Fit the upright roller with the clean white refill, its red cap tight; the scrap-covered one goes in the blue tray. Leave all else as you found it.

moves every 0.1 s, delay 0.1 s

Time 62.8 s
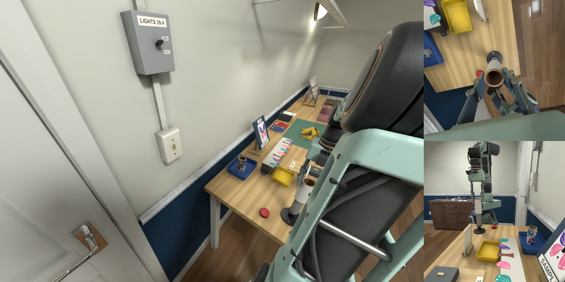C534 R594614344500600500579500438046e547507281

R500538500e514506511
R500538500
R500532499
R500522500
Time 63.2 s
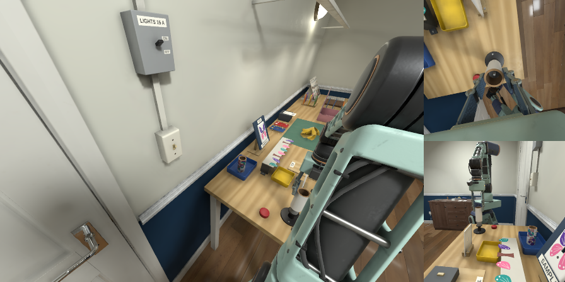C534 R594630343500600500579500439046e552510287

R500511500
R500505500
hold
hold
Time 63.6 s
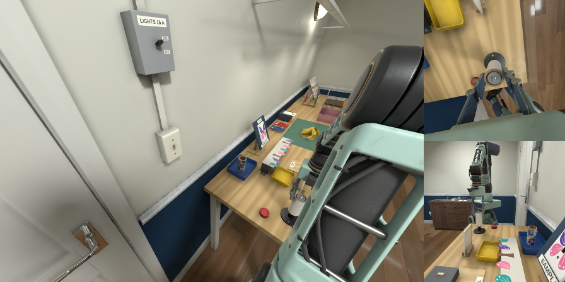C534 R594634344500600500579500439046e553511288

R500501500500500500511
hold
hold
hold
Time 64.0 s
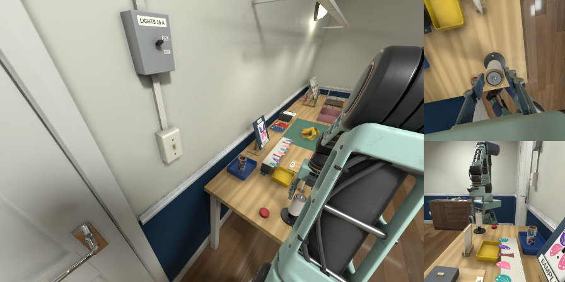C534 R594635344500600500579500439057e554511288

R500494499500500500511
R500484500
R499475500
R498468500
